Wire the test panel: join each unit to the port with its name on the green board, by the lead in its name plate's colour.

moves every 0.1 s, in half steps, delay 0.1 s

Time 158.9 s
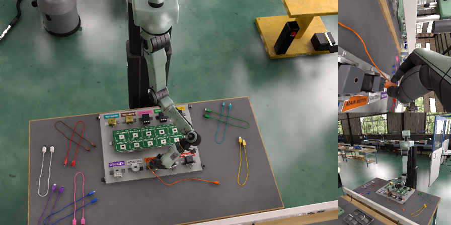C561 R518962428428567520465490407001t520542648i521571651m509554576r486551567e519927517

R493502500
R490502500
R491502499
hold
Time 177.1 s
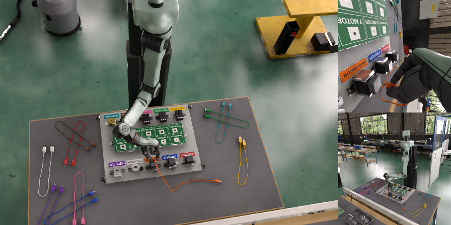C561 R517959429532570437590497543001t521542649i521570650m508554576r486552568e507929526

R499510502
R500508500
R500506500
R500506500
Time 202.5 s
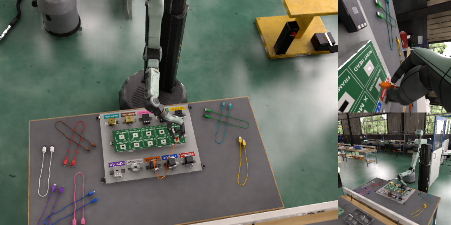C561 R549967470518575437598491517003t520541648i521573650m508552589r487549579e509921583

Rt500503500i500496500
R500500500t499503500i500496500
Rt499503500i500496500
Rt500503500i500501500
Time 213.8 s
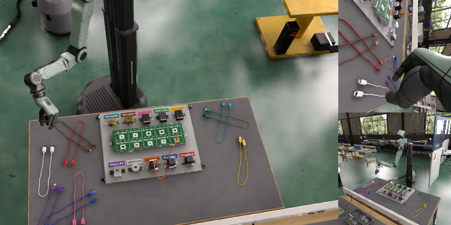C561 R369944464476576439593500462016t519531648i520581650m508552589r486549579e395923576

B547503552
B544503550
B540502545
R501500502 B536502538
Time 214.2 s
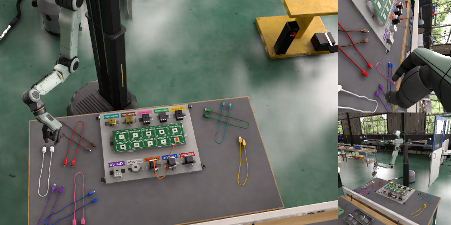C561 R379944441486576436598500479016t519531648i520581650m508552589r486549579e386923557

B531502533
B525502527
R500498502 B519501520
B514501514
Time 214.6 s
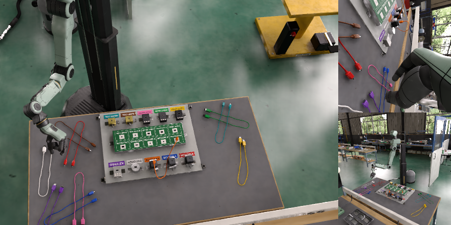C561 R388944428494576435600500490016t519531648i520581650m508552589r486549579e382923544

R498498502 B509501509
hold
hold
hold
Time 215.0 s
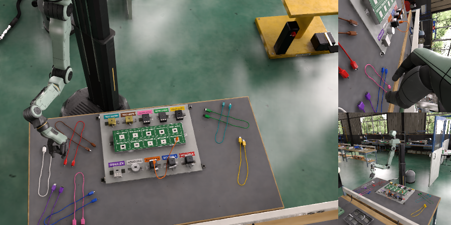C561 R390944424495576435600500493016t519531648i520581650m508552589r486549579e381923539

hold
hold
hold
hold
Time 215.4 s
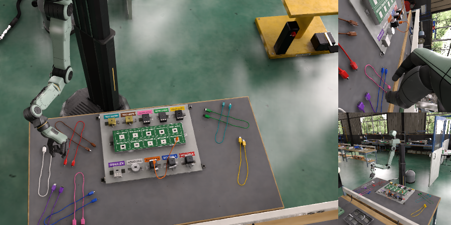C561 R390944425495576435600500493016t519531648i520581650m508552589r486549579e381923540

hold
R493488507504500499500
R482476515508498501500t501504499i501496499
R464474530516496501500t500501500i500499500
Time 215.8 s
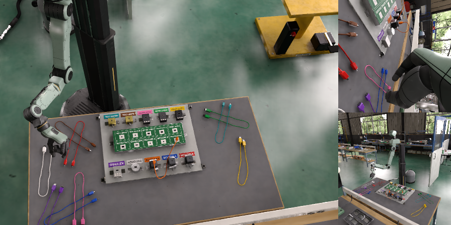C561 R390943425496576436600500493016t519531648i520581650m508552589r486549579e381923539

R448484545526494500500t500504499i500496499
R439510550534494499500t501509498i501491498m500500496r500500497
R439542548538494500500t500498501i500501501m500500501r500500501
R449568538540492500500
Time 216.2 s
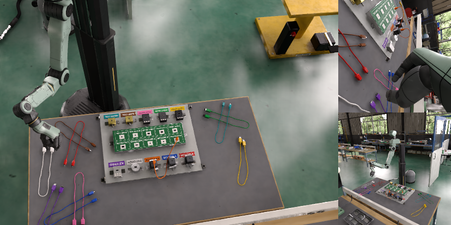C561 R380941435498587450600501497008t520537647i521576649m508552588r486549578e376921535

R462586528540492500500i499506501
R474590516536492500500t500498500
R485586508533494501500
R492568503527496502500
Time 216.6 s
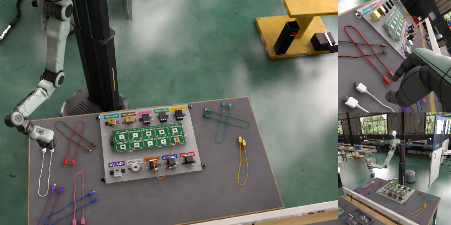C561 R371959442501597477600500504015t519532649i520580650m508552590r486549580e371917528

R498546500516496501500
R500524500508498501500
hold
hold
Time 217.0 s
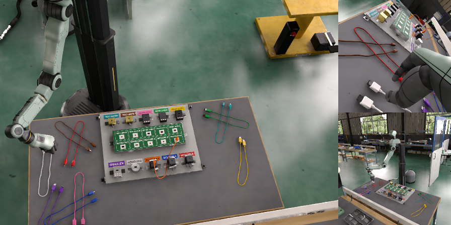C561 R370971443501600491600499506015t520532648i520580650m508553590r486549580e369913521

R499506504
R499514506
R498526511
R496534515500500502500
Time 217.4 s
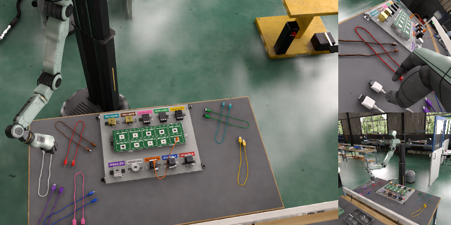C561 R370972444501600491600500506015t520532648i520580650m508553590r486549580e370913522

R497536517
R498534514
R500528510
R499520506
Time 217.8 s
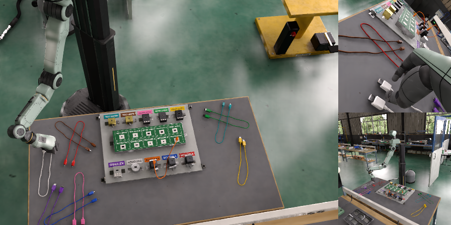C561 R369980447500600492600500506015t520532648i520580650m508553590r486549580e370915525

R498512502
R500508500
hold
hold
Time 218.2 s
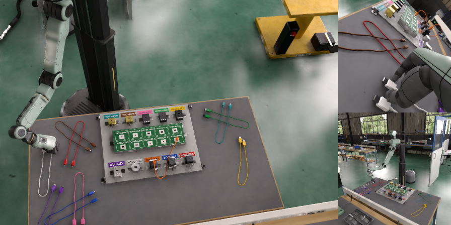C561 R369983448500600492600500506015t520532648i520580650m508553590r486549580e370915525

Rt500501500i500499500
Rt500505500i500496500
hold
Rt500504500i501496500
Rt500503500i501496500
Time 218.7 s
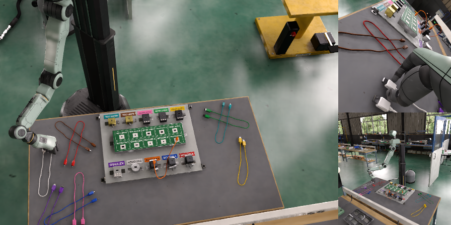C561 R369983448500600491600500506009t520536648i521577650m508552590r486549580e370915525

Rt500503500i501496500
Rt500503500i500495500
Rt500504500i500495500
Rt499500500i500498500m500500499
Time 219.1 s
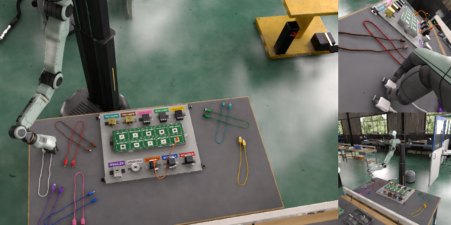C561 R369983448500600491600500506005t520539649i521574651m508552590r486549580e370915525

Rt500502499i501497499m500500497r500500498
Rm500500496r500500496
Rt501505499i501495499m500500496
Rm500500497r500500497
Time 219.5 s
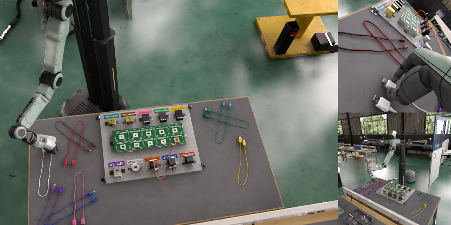C561 R369983448500600491600500506004t519539648i521574650m508553587r486549577e370915525

Rm500500498
hold
Rm500500499r500500499
R500502500502506500500
R500502498506512501500
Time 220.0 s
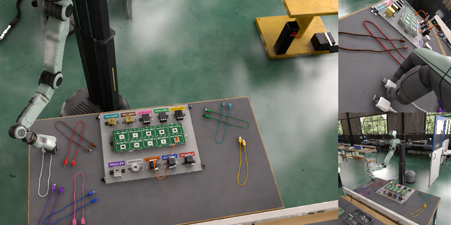C561 R369983448500600492600500505004t520540649i521573651m508553584r486549575e370915525

R499502496512520500500
R499502496516528499500
R499502496520532497500
R497502496520534497500
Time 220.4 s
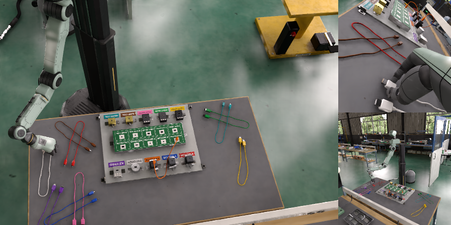C561 R369983448500600500600500491004t520540649i522573651m508553584r486549574e370915524

R497502494520534497500
R497502494519534495500
R495502497519534491500
R495502497519534491500
